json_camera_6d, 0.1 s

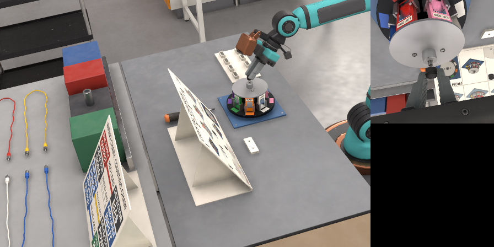R 245 -184 1843, -52 79 33, 36 55 -76, 19. Camera 2041, -12 -78 -62
{"arm": {"position": [0.245, -0.184, 1.843], "rotation": [0.775, 0.279, 0.567, 0.356, 0.549, -0.756], "gripper": 0.019}}

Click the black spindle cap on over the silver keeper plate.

{"arm": {"position": [0.246, -0.179, 1.846], "rotation": [0.774, 0.279, 0.568, 0.356, 0.550, -0.756], "gripper": 0.000}}
